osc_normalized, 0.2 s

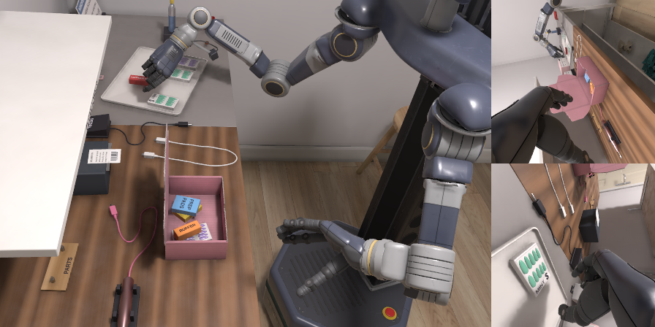R 581 -449 73, 58 -29 -76, 45 89 0, 34, tips 15 13 124, 15 80 126, 7 44 74, -10 40 66, -21 39 60. L 476 332 185, 83 -15 -53, 17 98 0, 96, tips 15 12 123, 21 -106 124, 4 -106 125, -13 -107 122, -28 -104 102. Base. Camera 802 763 904, -31 -66 -68, -94 34 10

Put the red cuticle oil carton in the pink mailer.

[0.016, -0.291, -0.021, 0.004, 0.002, 0.005, 0.31, 0.000, 0.000, 0.000, 0.000, 0.000, 0.000, 0.000, 0.000, 0.000, 0.000, 0.000, 0.000, 0.000, 0.000, 0.000, 0.000, 0.000, 0.000, 0.000, 0.000, 0.000, -1.00, 0.000, 0.000, 0.000, 0.000, 0.000, 0.000, 0.000, 0.000, 0.000, 0.000, 0.000, 0.000, 0.000, 0.000, 0.000, 0.000, 0.000, 0.000]
